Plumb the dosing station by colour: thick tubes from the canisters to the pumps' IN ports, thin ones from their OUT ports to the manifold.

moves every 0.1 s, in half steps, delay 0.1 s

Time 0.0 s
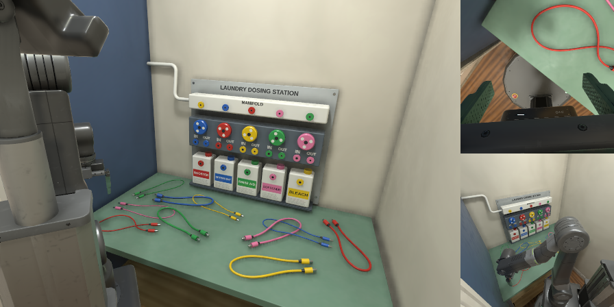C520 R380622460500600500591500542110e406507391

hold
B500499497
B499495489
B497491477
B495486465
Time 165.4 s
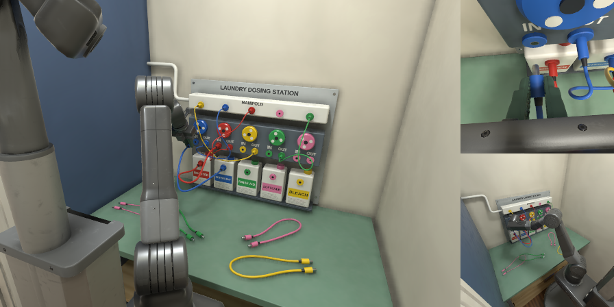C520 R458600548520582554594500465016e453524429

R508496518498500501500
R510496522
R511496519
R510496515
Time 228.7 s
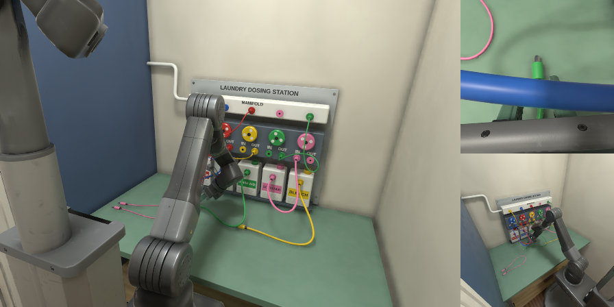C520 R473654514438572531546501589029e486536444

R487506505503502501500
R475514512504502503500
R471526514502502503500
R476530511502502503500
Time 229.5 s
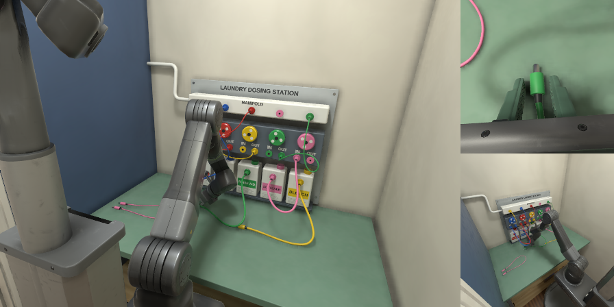C520 R467662518437570534547499588029e484542450

hold
hold
hold
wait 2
R514480492
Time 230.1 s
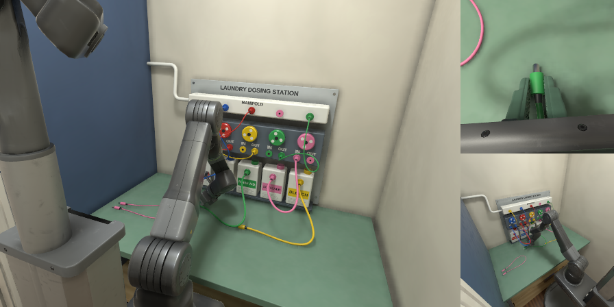C520 R467662518437570534547500588016e484542450

R530460484
R541446475
R548444471
R551442472
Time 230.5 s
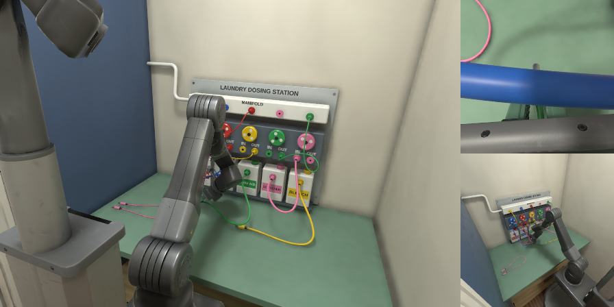C520 R475652513437570534547500588016e487535442

R550444470500502500500
R546464459502516503500
R540488441503532505500
R538498420502552503500
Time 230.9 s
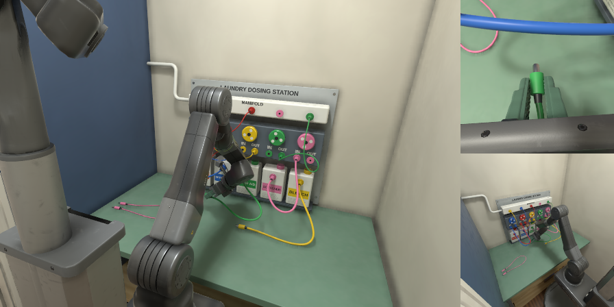C520 R485645504441568542558500582016e491528432

R538494403501566502500
R542464406499568498500
R550430422494562497500
R558408443491554496500
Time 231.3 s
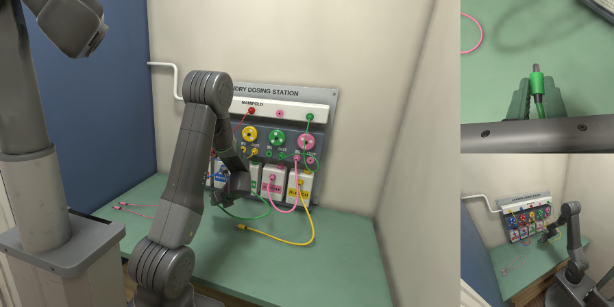C520 R495637485468569565589500545016e486515408

R564400458494550497500
R568396469496548497500
R571394475497548499500
R573394480499548498500
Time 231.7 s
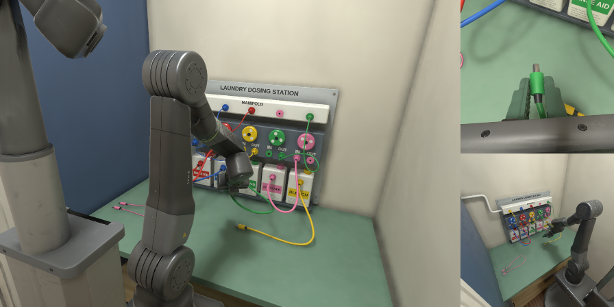C520 R509615477493572569600501510016e472508383

R576396485502546499500
R580398497503546498500
R582406512503546496500
R575440548501536497500
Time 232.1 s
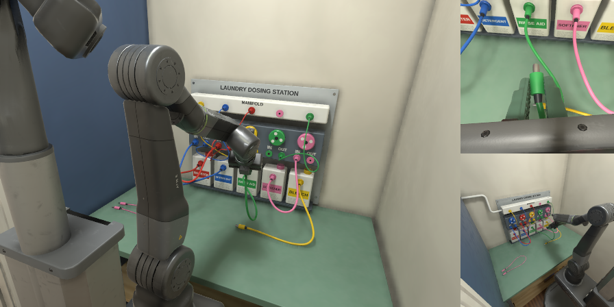C520 R526594475517570569597500475016e466507371

R565480585502524499500
R557514608500512500500
R547528613
R540534613
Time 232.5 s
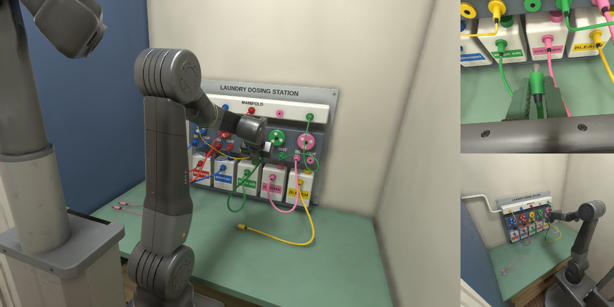C520 R539594496525570567593500464016e475509391

R536532606
R528524580
R517512552
R507502526
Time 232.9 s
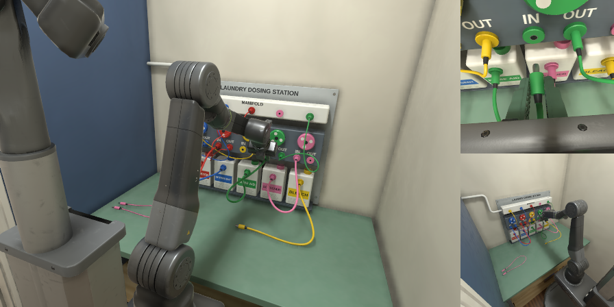C520 R546599513525570567593500464016e483514408

hold
hold
hold
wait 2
R497500499
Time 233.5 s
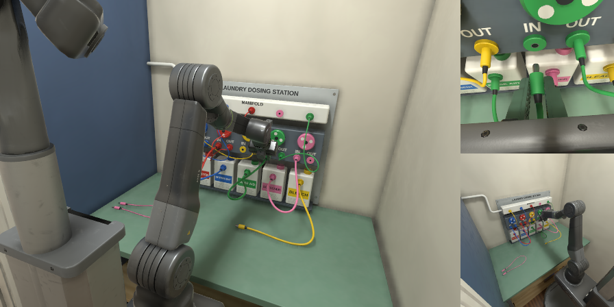C520 R546600515525570567594500465016e483515409

hold
hold
hold
R504496507
R507494517
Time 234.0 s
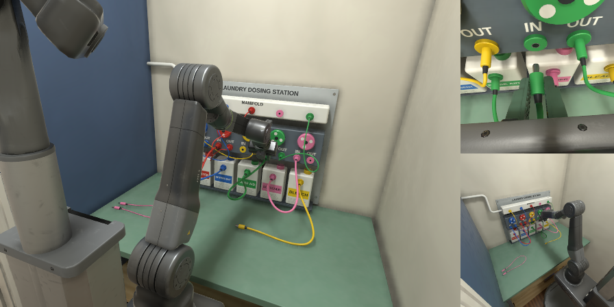C520 R546600515525570567594500465016e483515410

R509496520
R509496520
R507498517
R503498514
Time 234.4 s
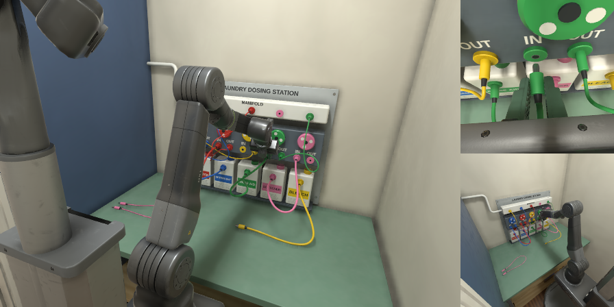C520 R548599520525570567594500465016e485517413

R502496512
R503498510
R501498506
hold
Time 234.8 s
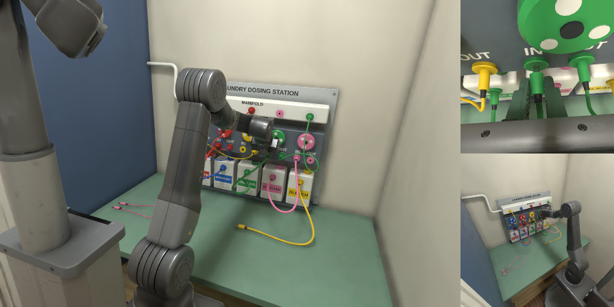C520 R549599522525570566594500465016e486517415

hold
R504500511503500498500
R507500521
R509500529503498498500
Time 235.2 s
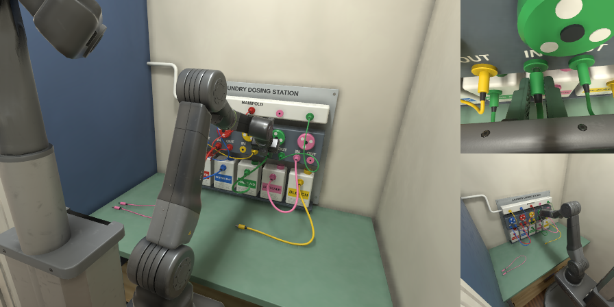C520 R549599523525570567593500465016e486518416

R511500533505498497500
R511502533
R508500523
R504500511503500498500
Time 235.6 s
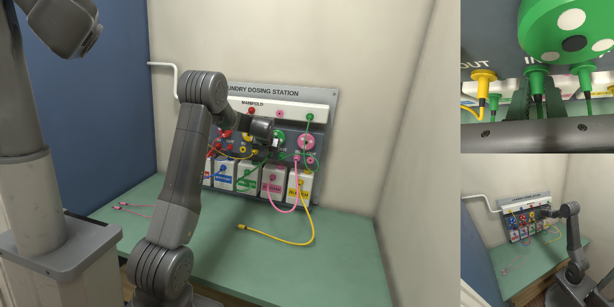C520 R550599524525570567594500465016e487519418

R498500501502500499500
R497500499
R497500499
hold
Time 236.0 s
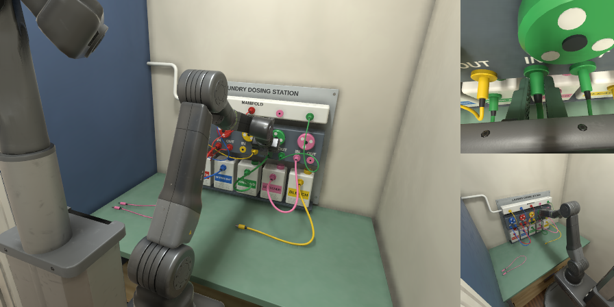C520 R550599524525570567594500465016e486518417

hold
R499498498500500500500
R497498495498500501500
R496498493
R494498490498500501514
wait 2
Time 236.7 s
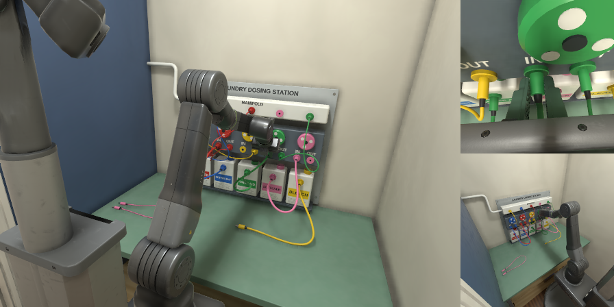C520 R550599524526570567594500465016e486518416

hold
hold
R500500500
hold
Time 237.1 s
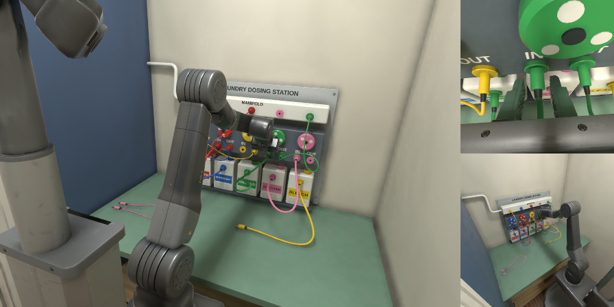C520 R549599523525570566594500465030e486518416

hold
R492480482
R486464462502500499508
R479454445
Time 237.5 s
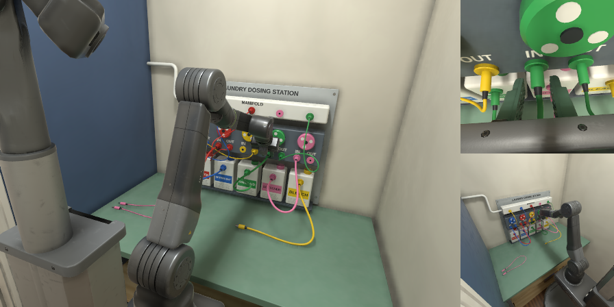C520 R548595520525570567594500465030e484516411

R477456437
R475456434
R474458432
R473460430
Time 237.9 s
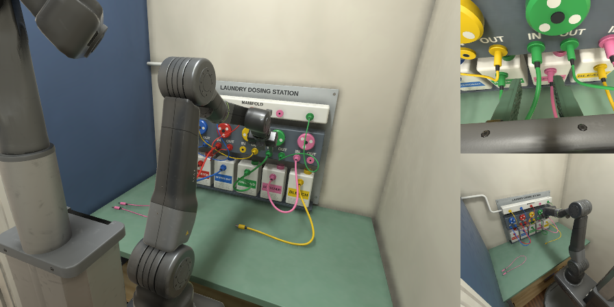C520 R542586506525570567594500465038e477510396

R475460429
R476458431
R474458432
R474460432
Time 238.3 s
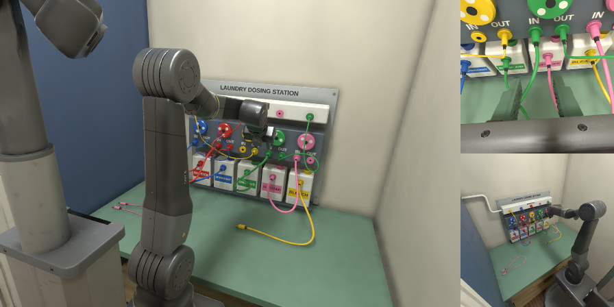C520 R537577491525570567594500465038e470507380

R474464432498498501500
R472484433497490502500
R470512434496482500500
R471554440494468501500
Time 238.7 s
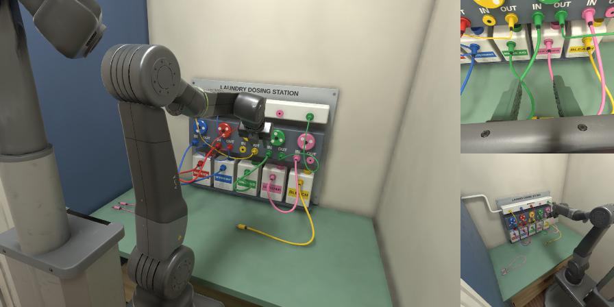C520 R531574476520571567596500471038e463507366

R471590448490456503500
R473612455489450501500
R473618460490448499500
R472620463493446499500
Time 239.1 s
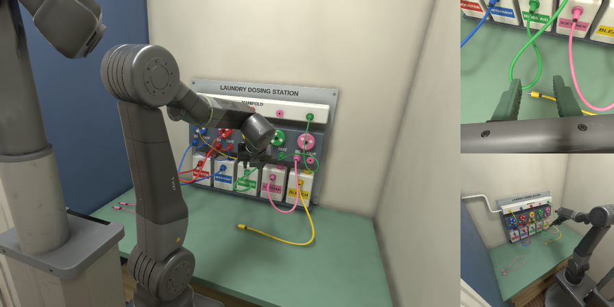C520 R525597465496576565600499507038e466507372

R474622462493444499500
R475622463495444498500
R477622467497444499500
R479622470499444498500
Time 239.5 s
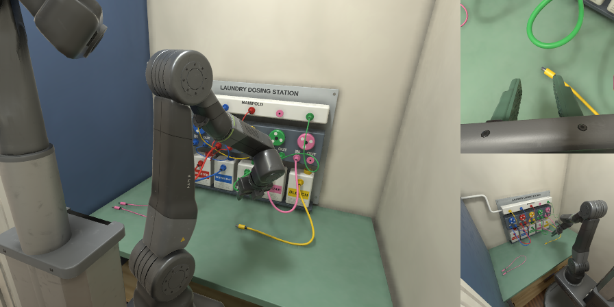C520 R519623458471578556589500546038e483509389

R480622477500446500500
R490616499500450500500
R503604526500456500500
R520568565500474500500
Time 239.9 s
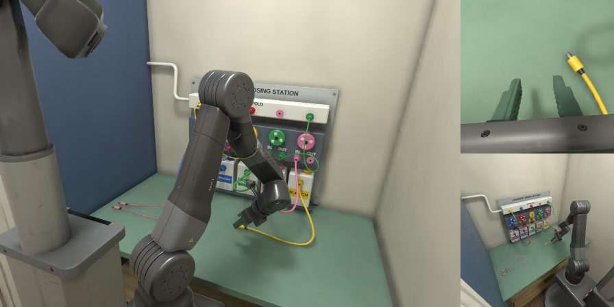C520 R517649458452577541565500576038e506522410

R532530590
R527508581
R518502554
R510498526
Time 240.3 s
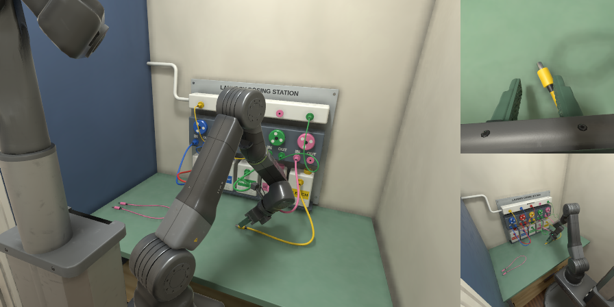C520 R523654474450577539562501578038e511529421

R502498508
hold
hold
R493508504498500497500
R488520507496500493500
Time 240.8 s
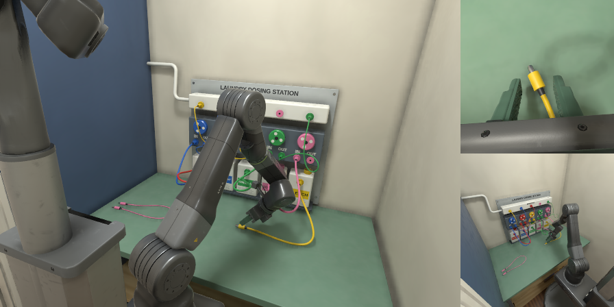C520 R524654475451577539563500578038e510530422

R488530507
R490534506
R493528504499500498500
R494518501499500498462
